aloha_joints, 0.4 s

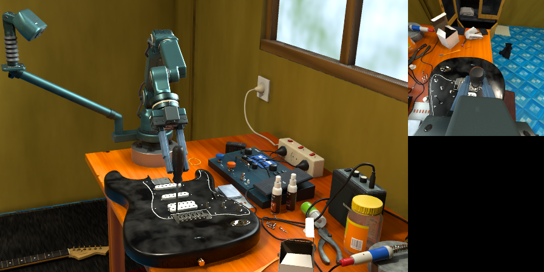R joints 9 27 85 7 27 -10, 454 -96 890, 66 -4 -75, -6 -100 0, 26. Camera 1474 -485 1359, -86 38 -34, 40 92 3
[0.150, 0.467, 1.480, 0.126, 0.472, -0.183, 0.33]

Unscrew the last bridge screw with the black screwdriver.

[0.039, 0.444, 1.642, -0.501, 0.381, 0.667, 0.00]
